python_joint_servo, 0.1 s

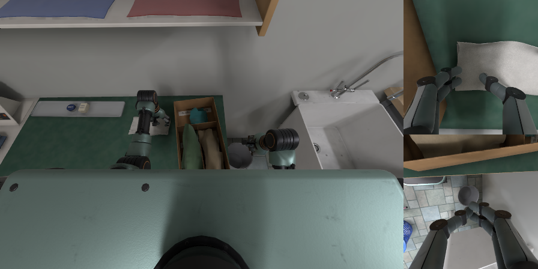R joints -24 4 139 6 -101 4, 325 -233 157, 25 5 -97, 97 0 25, 0, tips 0 -4 145, 12 5 146, -12 4 146. L joints 17 1 79 1 -96 -91, 509 242 51, 0 0 -100, 2 100 0, 30, tips 0 24 145, 12 -23 147, -12 -24 147. Torso joints 852. Base. Head 0 66. Camera 112 0 770, 41 0 -91, 0 -100 0
right.servo_j([-0.417, 0.072, 2.431, 0.111, -1.756, 0.061])
right.gripper.move(0.000)
right.move_thumb(0.000, -0.004, 0.145)
right.move_index(0.012, 0.005, 0.146)
right.move_middle(-0.012, 0.004, 0.146)
left.servo_j([0.288, 0.012, 1.387, 0.013, -1.672, -1.589])
left.gripper.move(0.030)
left.move_thumb(0.000, 0.024, 0.145)
left.move_index(0.012, -0.023, 0.147)
left.move_middle(-0.012, -0.024, 0.147)
torso.move(0.852)
base.move(0.000, 0.000, 0.000)
head.move(0.000, 1.149)

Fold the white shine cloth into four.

right.move_thumb(0.000, -0.003, 0.145)
right.move_index(0.012, 0.003, 0.145)
right.move_middle(-0.012, 0.002, 0.145)
left.servo_j([0.295, -0.005, 1.356, -0.003, -1.648, -1.594])
left.gripper.move(0.031)
left.move_middle(-0.012, -0.023, 0.147)
